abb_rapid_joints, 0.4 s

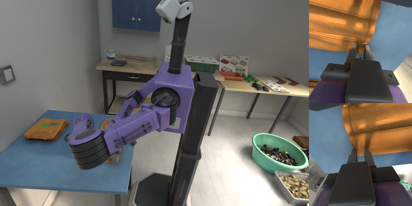R joints 49 -15 93 82 -94 -120 125, 287 196 817, 6 1 -100, 15 -99 0, 25. L joints 86 56 68 114 -77 -81 -88, 417 214 816, -4 -1 -100, -14 99 0, 25. Torso joints 765. Base. Camera 59 788 1507, 8 -87 -49, -99 -14 9
T_ROB_R: MoveAbsJ [48.5,-15.4,93.3,82.0,-94.5,-119.6,125.3], vmax, fine, tool0;
T_ROB_R: g_MoveTo 24.7;
T_ROB_L: MoveAbsJ [85.9,56.2,68.0,114.3,-77.3,-81.5,-88.5], vmax, fine, tool0;
T_ROB_L: g_MoveTo 25.4;
Set_torso [764.5];
Set_base [0.0,0.0,0.0];

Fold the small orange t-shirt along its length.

T_ROB_R: MoveAbsJ [48.5,-15.6,93.2,81.3,-94.4,-119.5,124.8], vmax, fine, tool0;
T_ROB_R: g_MoveTo 19.3;
T_ROB_L: MoveAbsJ [85.7,56.0,67.7,113.9,-77.3,-81.6,-88.5], vmax, fine, tool0;
T_ROB_L: g_MoveTo 19.9;
